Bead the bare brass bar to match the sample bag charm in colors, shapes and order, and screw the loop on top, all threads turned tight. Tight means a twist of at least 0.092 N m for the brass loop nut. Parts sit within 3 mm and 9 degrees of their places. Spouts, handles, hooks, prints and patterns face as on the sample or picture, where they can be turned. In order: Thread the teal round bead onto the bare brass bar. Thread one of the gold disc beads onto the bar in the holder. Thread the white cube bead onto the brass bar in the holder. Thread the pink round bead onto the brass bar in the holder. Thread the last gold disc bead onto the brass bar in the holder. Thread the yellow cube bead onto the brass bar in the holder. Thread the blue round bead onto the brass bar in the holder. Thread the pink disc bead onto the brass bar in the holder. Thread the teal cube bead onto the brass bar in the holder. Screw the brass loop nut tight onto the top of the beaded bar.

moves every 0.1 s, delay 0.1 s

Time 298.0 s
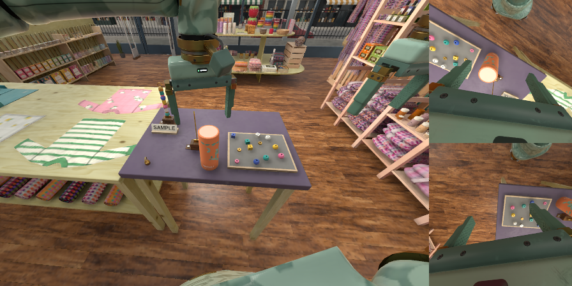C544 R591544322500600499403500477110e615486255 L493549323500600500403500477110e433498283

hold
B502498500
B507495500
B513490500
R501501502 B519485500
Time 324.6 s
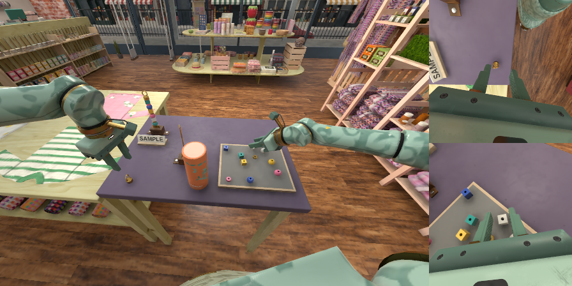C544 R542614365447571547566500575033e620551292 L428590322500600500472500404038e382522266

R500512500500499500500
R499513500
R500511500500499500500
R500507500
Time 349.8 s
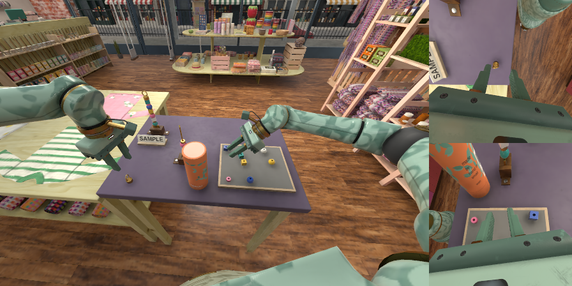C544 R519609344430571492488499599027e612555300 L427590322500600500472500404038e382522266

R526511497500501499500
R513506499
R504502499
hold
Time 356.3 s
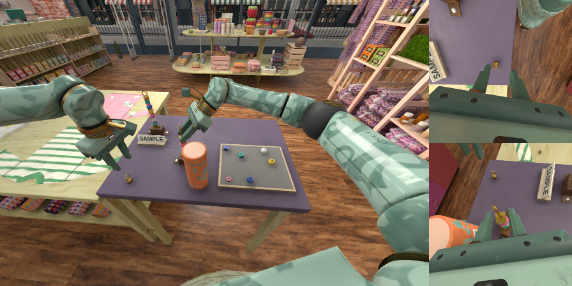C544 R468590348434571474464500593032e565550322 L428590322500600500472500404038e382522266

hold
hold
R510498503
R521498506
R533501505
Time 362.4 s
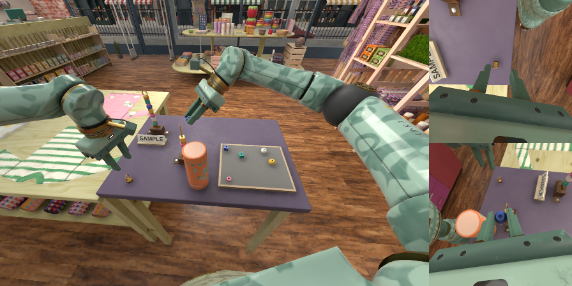C544 R477570348435571474463500593024e573540321 L428590322500600500472500404038e383522266

hold
hold
R500499500
R494499500
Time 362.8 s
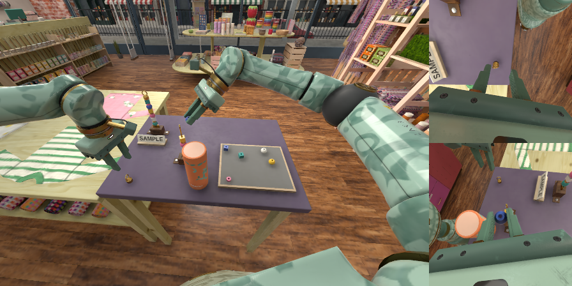C544 R477570348434571474463500593024e573540321 L428590322500600500472500404038e382522266

R483499500
R477500500
R480501500
R488503500
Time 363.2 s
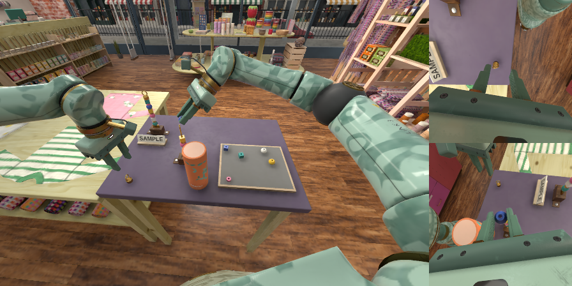C544 R470570348435571474463500593024e566540322 L428590322500600500472500404038e383522266

R496504500
R499505499
R500506499
R500508499
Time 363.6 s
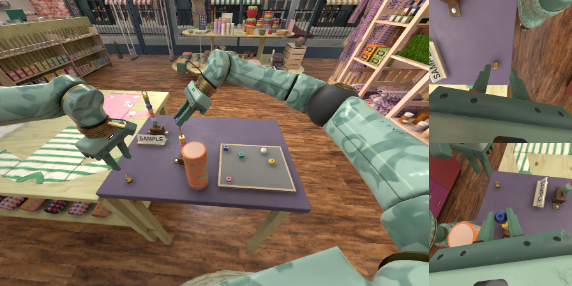C544 R468572348434571474463500593024e565541322 L428590322500600500472500404038e382522266

R500511500
R500516500
R500522500
R500524500
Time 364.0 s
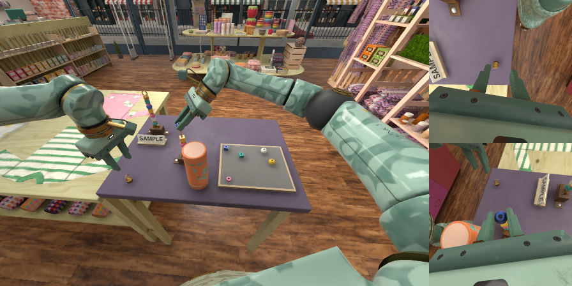C544 R468579348434571474463500593024e565544322 L428590322500600500472500404038e382522266

R500522499500501500500
R501515499
R501507500
R500501500500500500513
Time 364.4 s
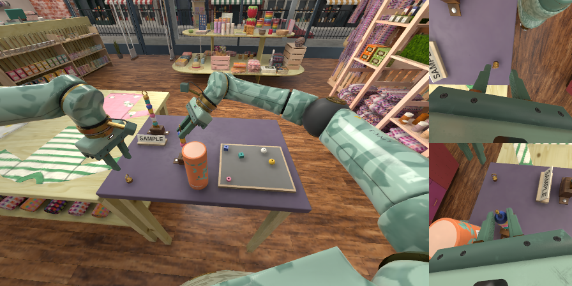C544 R468586348434571475464500593024e565548322 L428590322500600500472500404038e382522266

R500500499
hold
hold
hold
hold
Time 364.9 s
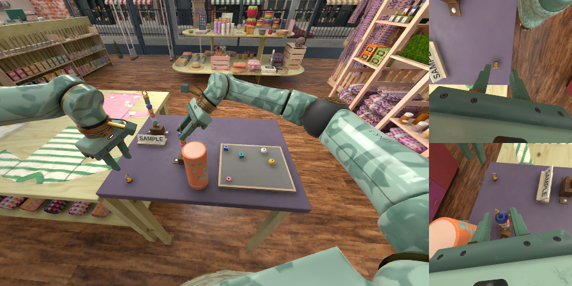C544 R468586348434571475464500593037e565548322 L428590322500600500472500404038e382522266

R510499503
R521499507
R534500510
R543504508500500500496
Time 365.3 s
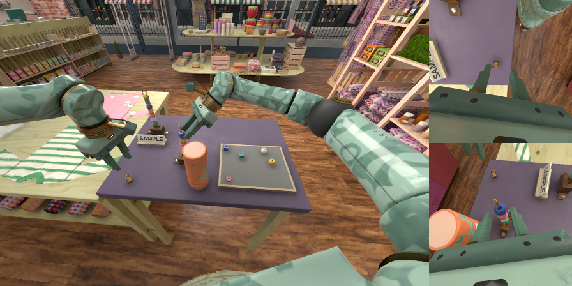C544 R476586351434571475464500593037e571548321 L428590322500600500472500404038e382522266

R546513498
R543521485
R534527474
R526531466
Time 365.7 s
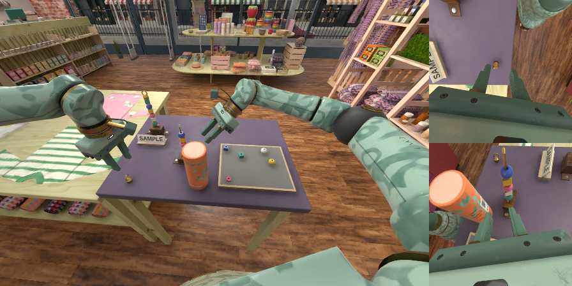C544 R493594346434571475464500593033e587552316 L427590322500600500472500404038e382522266

R522532463
R522532463500499499497
R524530465
R526527469500500500500
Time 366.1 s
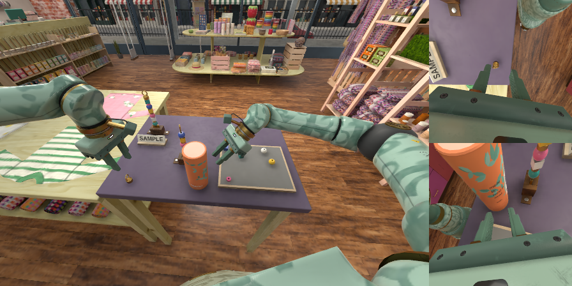C544 R503608331434571474464500593030e601558307 L428590322500600500472500404038e382522266

R524520476
R519514483
R511507492
hold
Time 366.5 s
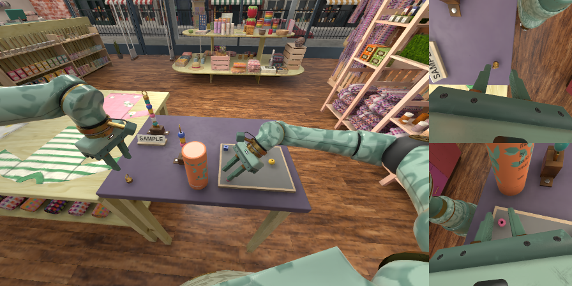C544 R511614323434571475464500593030e608559301 L427590322500600500472500404038e382522266

hold
hold
R501506499
R501512499
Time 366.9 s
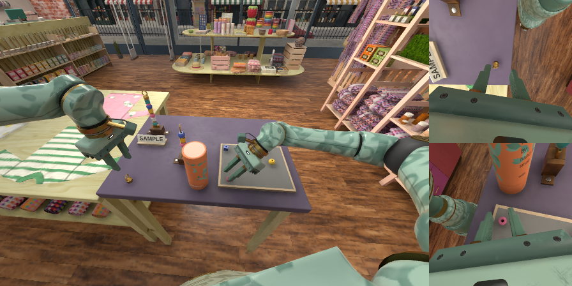C544 R511615323434571474464500593030e608560301 L428590322500600500472500404038e382522266

R501514499
R500511500
R500507500
R500503500
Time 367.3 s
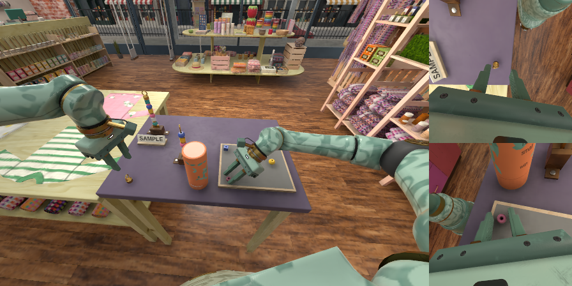C544 R511620323434571474464500593030e608562301 L428590322500600500472500404038e382522266

R500501500
hold
R500500499500500500484
R500499499
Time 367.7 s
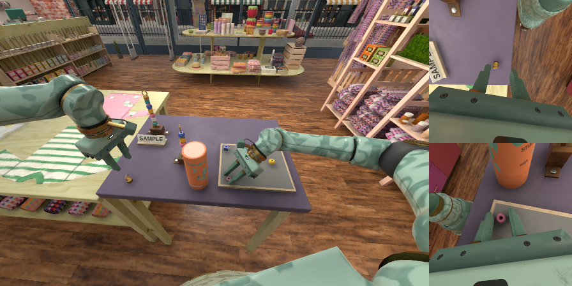C544 R511620323434571474464500593028e607562301 L428590322500600500472500404038e382522266

hold
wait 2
R501500500500500500495
hold
hold
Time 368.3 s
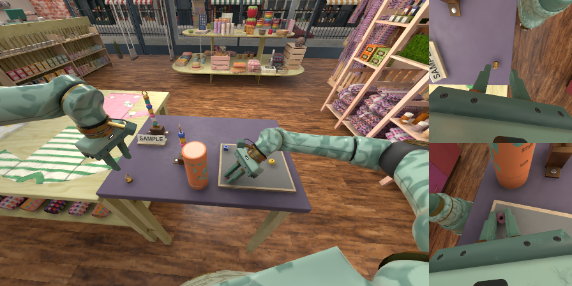C544 R511620323434571474464500593017e608562301 L428590322500600500472500404038e382522266

hold
R499488499
R499475500
R498464503e502482504
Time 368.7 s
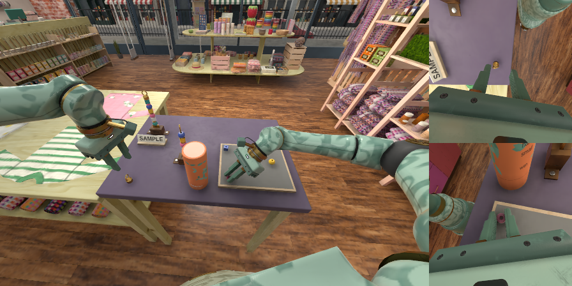C544 R511615323434571474464500593017e608560301 L428590322500600500472500404038e382522266

R494458507
R488457515
R484459522
R481461528
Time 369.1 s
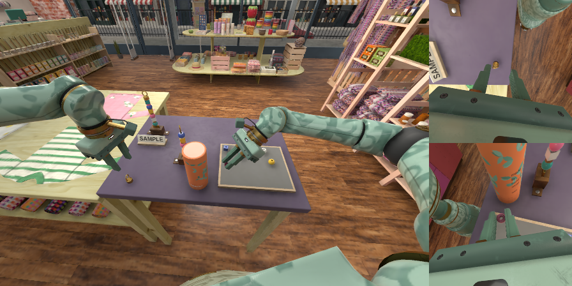C544 R507598330434571474464500593017e605553306 L427590322500600500472500404038e382522266

R479463529
R479465529
R478465528
R474466525
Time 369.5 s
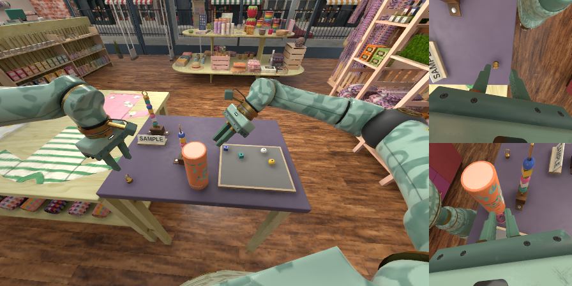C544 R498583342434571474464501593017e593548314 L428590322500600500472500404038e382522266

R469468522
R464473514
R462479507500500501500
R467487500
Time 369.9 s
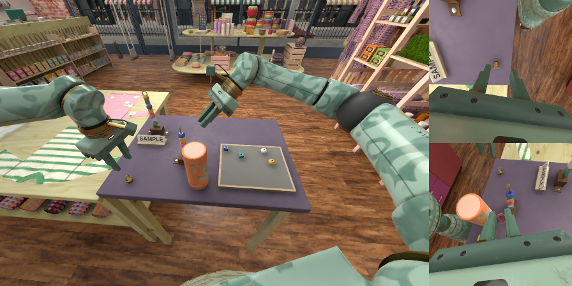C544 R484572349435571474463501593017e578542320 L428590322500600500472500404038e382522266

R476493497
R488497497
R496499498
hold
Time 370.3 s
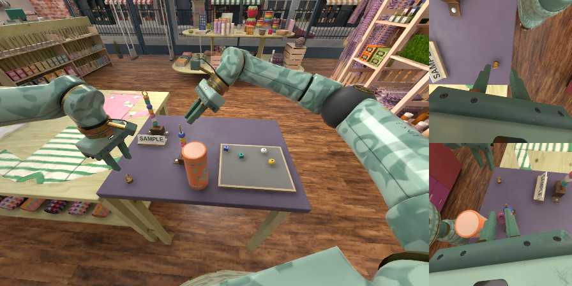C544 R477570348434571474464500593017e573541321 L428590322500600500472500404038e382522266

hold
R488500500
R477500500
R477501499
R484503499
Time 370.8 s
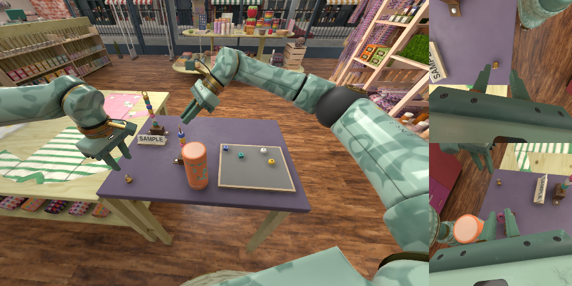C544 R471570348434571474463500593017e566541322 L428590322500600500472500404038e382522266

R492504500
R498504500
R500506499
R500508499
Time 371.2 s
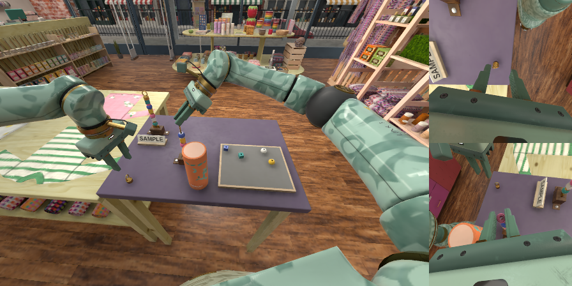C544 R468572348434571474464500593017e564542322 L427590322500600500472500404038e382522266

R500510500
R500511500
R500512500
R501513499
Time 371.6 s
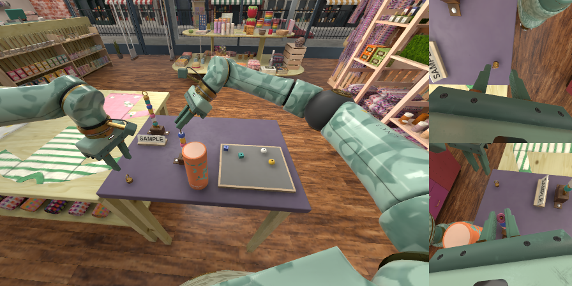C544 R468577348434571474464500593017e565545322 L428590322500600500472500404038e382522266

R501511499
R500509500
R500506500
R500503499500500500513
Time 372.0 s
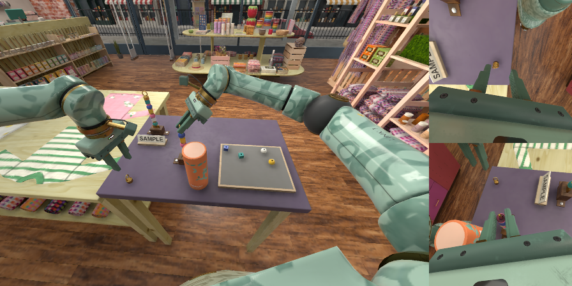C544 R468581348434571474463500593017e565547322 L428590322500600500472500404038e382522266

hold
hold
hold
hold
R511498504
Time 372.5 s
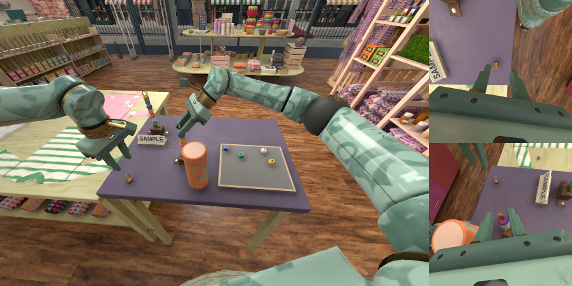C544 R468582348434571474464500593030e565547322 L428590322500600500472500404038e382522266

R523499508
R535505509
R543513508500501500500
R546522505500503499500
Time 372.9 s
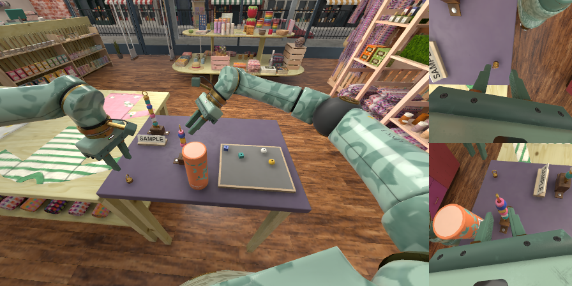C544 R481584352434570475464500593030e575548320 L428590322500600500472500404038e382522266

R546529501500505499503
R545533499500506500500
R546533499500506500500
R546533500500506500500
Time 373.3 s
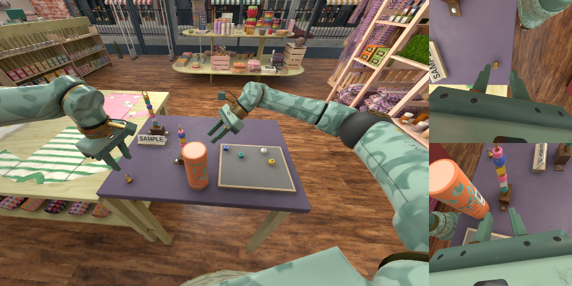C544 R500597352432571480472500596033e591554314 L427590322500600500472500404038e382522266

R546531500500506500500
R545530500500506499500
R544527500500504499500
R536521501500502500500
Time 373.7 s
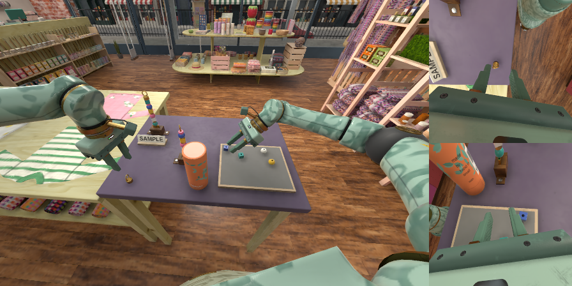C544 R519610352431571486480500598033e603558305 L427590322500600500472500404038e382522266

R527514501500501500500
R514507500
R505502500
hold
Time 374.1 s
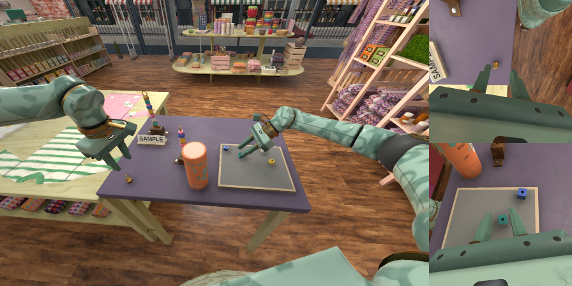C544 R527614352430571486480500598033e607559303 L427590322500600500472500404038e382522266

hold
R500506500e498499502
R500512500
R499513501
R500511500
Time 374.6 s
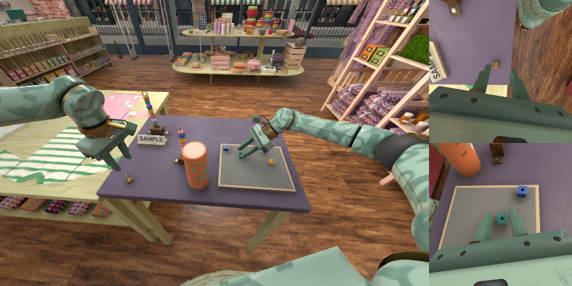C544 R526617352431571486480500598033e605560303 L427590322500600500472500404038e382522266

R500507500
R500503500
R500501500
hold
